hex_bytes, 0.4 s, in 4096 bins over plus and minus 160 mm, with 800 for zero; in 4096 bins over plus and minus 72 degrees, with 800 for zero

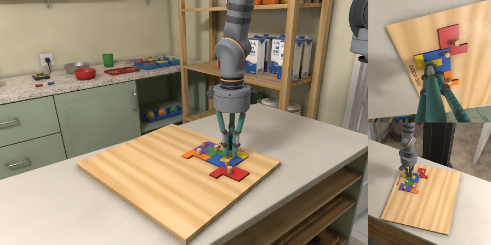R 123 396 740, 0 100 0, -24 1 -97, 13. Camera 433, -1 37 93, 100 4 0

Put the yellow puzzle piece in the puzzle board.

7FA7FD7BE8008008008C0
